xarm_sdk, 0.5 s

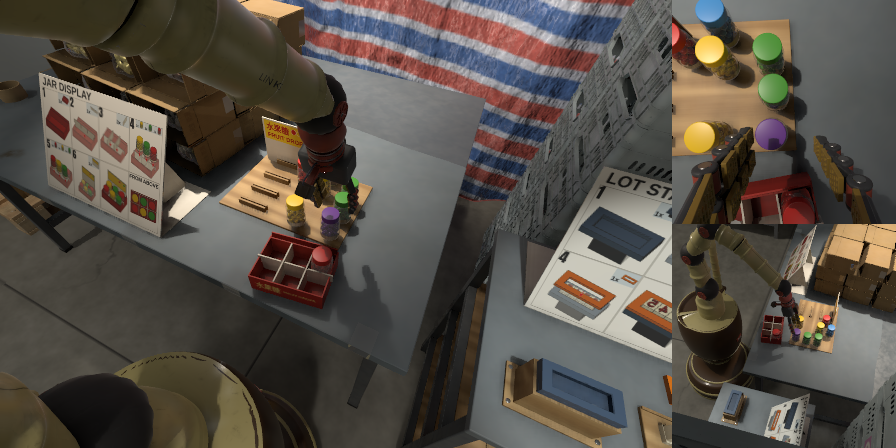R 552 18 153, 30 3 -95, 14 -99 1, 64. Base. Camera 136 -225 632, 57 33 -76, 54 -84 4
arm.set_servo_cartesian([552.4, 18.2, 152.7, 179.6, -17.5, 8.1])
arm.set_gripper_position(415)
base.move(0.0, 0.0, 0.0)

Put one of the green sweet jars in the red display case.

arm.set_servo_cartesian([628.4, 42.4, 139.8, 179.9, -18.1, 9.1])
base.move(-0.1, 0.0, 0.0)
